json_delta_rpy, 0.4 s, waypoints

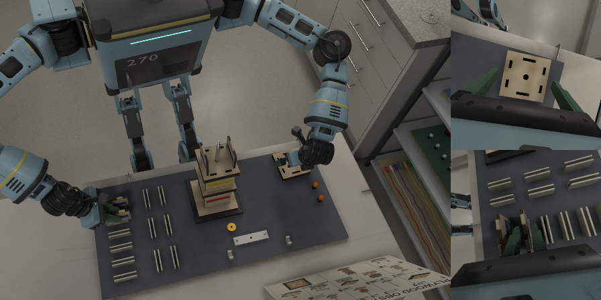R 427 -258 72, 7 57 -82, 99 -12 0, 22. L 437 354 66, -42 3 -91, 8 100 0, 110. Base. Camera 984 -207 1250, -47 25 -84, 38 92 7

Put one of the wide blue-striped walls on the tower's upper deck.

{"right": {"position": {"x": 0.3, "y": 0.1, "z": -2.7}, "rotation": {"roll": 0.0, "pitch": -0.1, "yaw": -0.1}}, "left": {"position": {"x": 0.3, "y": 0.4, "z": 0.6}, "rotation": {"roll": 0.0, "pitch": -0.1, "yaw": 0.0}}}
